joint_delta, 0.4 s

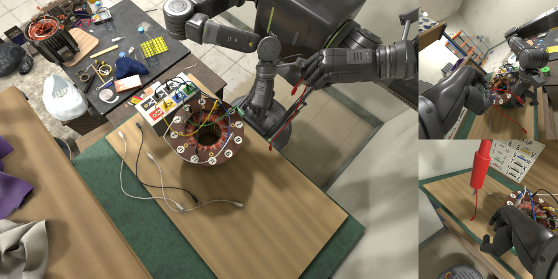R joints 97 6 -90 124 53 -78 110, 302 154 155, -12 32 -94, 94 34 0, 14, tips 17 26 106, 17 67 107, 7 43 74, -10 41 66, -21 39 60. L joints 125 81 -70 125 126 -69 3, 306 211 401, 20 -28 -94, -54 77 -34, 0, tips 18 -40 107, 19 -52 108, 6 -45 63, -10 -43 56, -22 -41 51. Torso joints 262. Base. Camera 687 294 832, -23 -29 -93, -74 67 -2

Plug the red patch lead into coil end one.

R502500502501502499500499t500500500i500500500m500500499r500500500l500500500 L585411504386523421531501t502482488i503516488m500500501r500500500l500500500 T499
